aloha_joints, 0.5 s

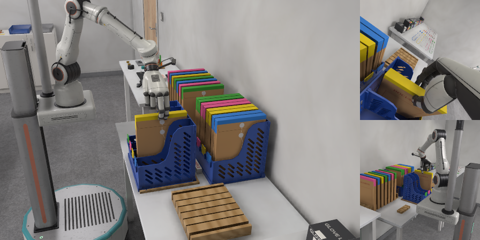R joints 42 15 105 -57 49 66, 455 -479 324, 1 -2 -100, -4 -100 2, 25, tips 21 42 176, 33 88 178, 9 88 177, -14 61 79, -31 60 72. Torso joints 593. Base. Camera 111 -1868 958, 27 87 -42, 96 -30 0
[0.735, 0.267, 1.827, -0.993, 0.855, 1.156, 0.18, 0.021, 0.042, 0.176, 0.033, 0.088, 0.178, 0.009, 0.088, 0.177, -0.014, 0.061, 0.079, -0.031, 0.060, 0.072, 0.593, 0.000, 0.000, 0.000]

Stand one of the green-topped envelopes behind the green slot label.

[0.735, 0.267, 1.827, -0.992, 0.857, 1.155, 0.26, 0.021, 0.038, 0.177, 0.034, 0.094, 0.178, 0.009, 0.094, 0.178, -0.014, 0.061, 0.080, -0.031, 0.059, 0.073, 0.593, 0.000, 0.000, 0.000]
